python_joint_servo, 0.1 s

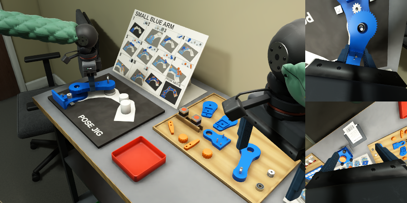R joints 111 71 -87 131 -70 103 -99, 526 -330 299, 0 0 -100, 32 95 0, 110. L joints 105 73 -112 119 90 -81 13, 642 430 58, 0 0 -100, 52 85 0, 40. Torso joints 612. Base. Camera 160 -435 663, 56 59 -58, 73 -68 1
right.servo_j([1.940, 1.247, -1.513, 2.294, -1.213, 1.792, -1.730])
right.gripper.move(0.110)
left.servo_j([1.835, 1.276, -1.958, 2.071, 1.568, -1.410, 0.234])
left.gripper.move(0.040)
torso.move(0.612)
base.move(0.000, 0.000, 0.000)

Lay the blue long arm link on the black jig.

left.servo_j([1.835, 1.277, -1.958, 2.072, 1.568, -1.410, 0.236])
left.gripper.move(0.030)
base.move(0.000, 0.000, -0.001)
